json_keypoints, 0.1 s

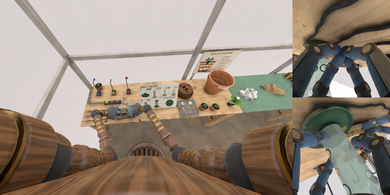R 535 186 80, 27 62 -73, 29 67 68, 152, tips 0 -50 179, 37 5 184, 0 121 173, -34 5 184. L 516 300 41, 37 -58 -72, 8 80 -60, 0, tips 0 13 178, 15 1 179, 1 -2 170, -14 1 179. Base. Camera 99 4 1062, 52 2 -85, 3 -100 0
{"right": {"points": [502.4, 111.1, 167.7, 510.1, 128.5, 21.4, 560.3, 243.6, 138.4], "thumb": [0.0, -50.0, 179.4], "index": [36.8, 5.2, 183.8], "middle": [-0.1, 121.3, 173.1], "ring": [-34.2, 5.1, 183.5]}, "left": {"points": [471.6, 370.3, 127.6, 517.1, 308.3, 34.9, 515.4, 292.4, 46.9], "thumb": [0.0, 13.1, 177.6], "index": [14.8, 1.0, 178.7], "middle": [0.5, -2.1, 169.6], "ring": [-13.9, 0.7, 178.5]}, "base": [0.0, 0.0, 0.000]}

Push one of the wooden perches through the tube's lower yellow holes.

{"right": {"points": [502.5, 111.4, 156.3, 510.8, 131.4, 14.5, 557.5, 238.5, 119.2], "thumb": [0.0, -47.9, 179.5], "index": [21.2, 0.0, 178.6], "middle": [0.0, 106.9, 180.2], "ring": [-18.8, -0.1, 178.4]}, "left": {"points": [475.3, 351.6, 126.6, 520.8, 291.2, 32.5, 518.7, 271.2, 47.6], "thumb": [0.0, 12.1, 177.2], "index": [10.0, -0.9, 176.5], "middle": [1.3, -13.8, 176.9], "ring": [-10.5, -0.1, 176.8]}, "base": [0.1, -0.1, 0.000]}
